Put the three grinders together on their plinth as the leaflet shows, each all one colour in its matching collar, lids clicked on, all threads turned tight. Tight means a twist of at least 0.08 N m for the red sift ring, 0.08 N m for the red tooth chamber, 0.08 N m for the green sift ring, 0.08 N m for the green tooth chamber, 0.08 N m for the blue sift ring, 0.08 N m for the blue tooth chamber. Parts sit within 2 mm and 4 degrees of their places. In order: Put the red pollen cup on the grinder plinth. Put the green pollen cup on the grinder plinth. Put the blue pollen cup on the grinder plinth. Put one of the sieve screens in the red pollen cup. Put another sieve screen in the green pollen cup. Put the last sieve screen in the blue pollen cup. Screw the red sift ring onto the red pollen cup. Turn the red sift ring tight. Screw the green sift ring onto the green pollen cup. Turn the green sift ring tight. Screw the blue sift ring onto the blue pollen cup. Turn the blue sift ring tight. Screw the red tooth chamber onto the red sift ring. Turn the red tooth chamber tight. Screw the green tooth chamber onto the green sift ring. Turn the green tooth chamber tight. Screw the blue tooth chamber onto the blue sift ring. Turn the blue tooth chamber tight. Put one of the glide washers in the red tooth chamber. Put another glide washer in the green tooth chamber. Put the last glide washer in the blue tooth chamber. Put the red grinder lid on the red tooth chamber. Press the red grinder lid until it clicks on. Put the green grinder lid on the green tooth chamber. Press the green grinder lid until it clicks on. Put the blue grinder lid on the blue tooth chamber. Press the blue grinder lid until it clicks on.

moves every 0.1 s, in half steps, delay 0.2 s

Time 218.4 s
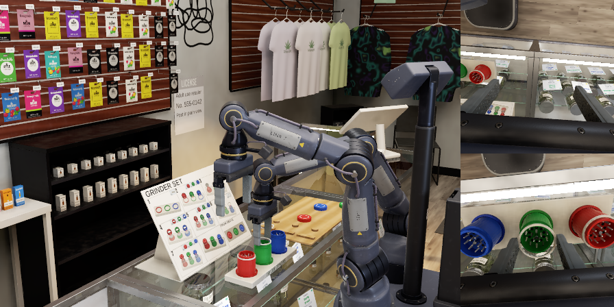C512 R525655642500600500445500417056e601578651 L502599562500600500444500417110e575568559

R502510501
R502508501
hold
hold
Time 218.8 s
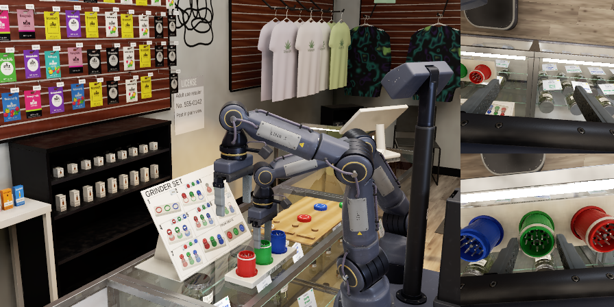C512 R525658642500600500445500417056e601579651 L502599562500600500444500417110e575568559

hold
R504500500500500500512
hold
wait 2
R502498501
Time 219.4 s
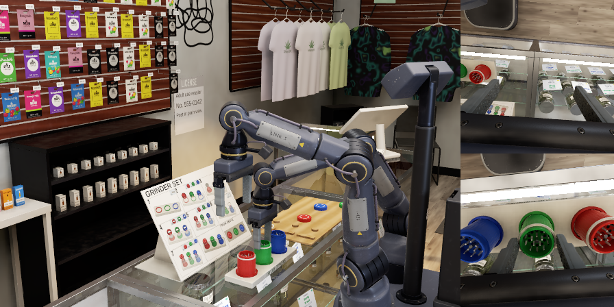C512 R526658642500600500445500417063e601579651 L502599562500600500444500417110e575568559

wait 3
R504490502
R504478502
R504464502
R504458504
